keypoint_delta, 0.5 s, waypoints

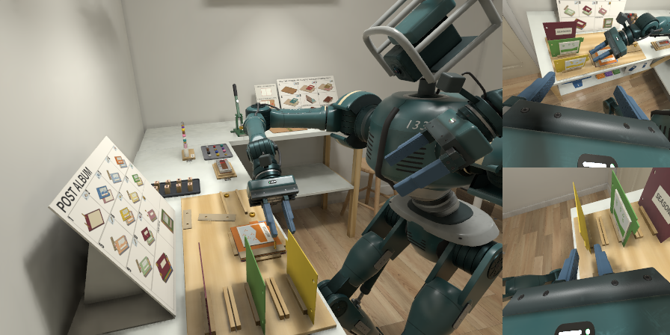R 52 371 573, 18 62 -77, -97 1 -23, 30. L 239 204 478, -72 66 23, 27 -4 96, 110. Base. Camera 1269, -2 36 93, 100 4 0

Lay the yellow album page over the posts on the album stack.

R508512463500500499500499499 L500500500 B500500500
